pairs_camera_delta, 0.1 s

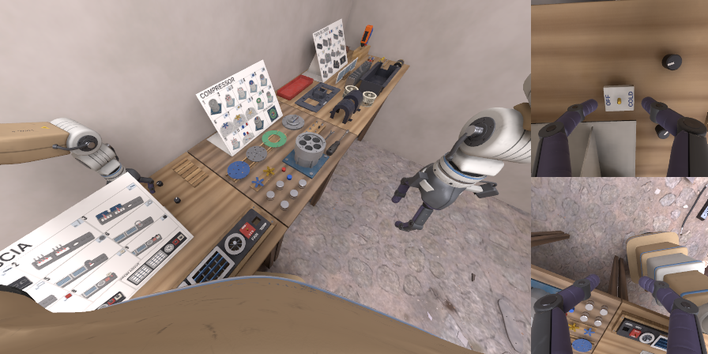R 323 82 429, 0 58 81, -28 78 -56, 50, tips 0 -34 146, 0 33 146. L -470 77 678, 0 58 81, 63 -63 45, 56, tips 0 37 146, 0 -36 147. Base. Camera 647, 0 -58 -81

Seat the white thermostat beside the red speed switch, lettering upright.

R: position x=+0 y=+0 z=+0 grip=+1 thumb thumb_x=+0 thumb_y=+0 thumb_z=+0 index index_x=+0 index_y=+0 index_z=+0 | L: position x=+2 y=+9 z=+11 grip=+1 thumb thumb_x=+0 thumb_y=+0 thumb_z=+0 index index_x=+0 index_y=+0 index_z=+0 | base forward=+0 left=+0 turn_left=+0.0
